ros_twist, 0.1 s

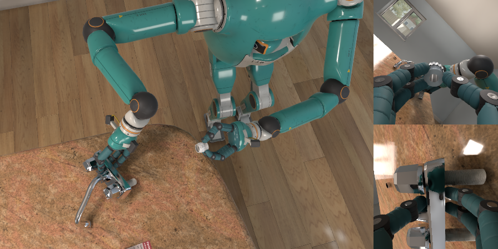R 432 -624 978, 32 -61 -72, -34 64 -69, 21, tips 0 -20 145, 12 18 147, -12 18 147. L 460 -335 1033, 16 -93 34, -74 11 66, 16, tips 0 16 144, 12 -16 146, -12 -17 146. Camera 752 -471 1895, -39 10 -92, 24 97 1

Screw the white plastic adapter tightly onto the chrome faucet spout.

right_twist: {linear: {x: 0.030, y: 0.035, z: 0.002}, angular: {x: 0.00, y: 0.01, z: -0.29}}
right_gripper: {position: 0.018}
right_thumb: {thumb_x: 0.000, thumb_y: -0.015, thumb_z: 0.000}
right_index: {index_x: 0.000, index_y: 0.010, index_z: -0.003}
right_middle: {middle_x: 0.000, middle_y: 0.011, middle_z: -0.004}
left_twist: {linear: {x: 0.000, y: 0.000, z: 0.000}, angular: {x: 0.00, y: 0.00, z: 0.00}}
left_gripper: {position: 0.001}
left_thumb: {thumb_x: 0.000, thumb_y: 0.000, thumb_z: 0.000}
left_index: {index_x: 0.000, index_y: 0.000, index_z: 0.000}
left_middle: {middle_x: 0.000, middle_y: 0.000, middle_z: 0.000}
